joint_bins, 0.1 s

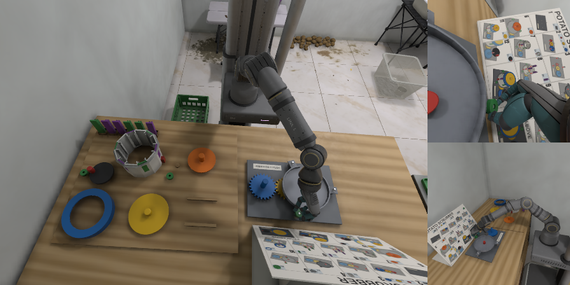R joints 0 45 34 75 -61 36 24, 634 184 895, 16 -31 -94, 88 48 0, 8, tips 12 26 103, 13 55 104, 5 38 52. Torso joints 479. Base. Camera 830 -86 1621, -53 -4 -85, -8 100 0

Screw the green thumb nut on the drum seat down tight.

131 128 128 129 128 126 126 0 128 128 128 128 128 128 128 128 128 128 128 128 128
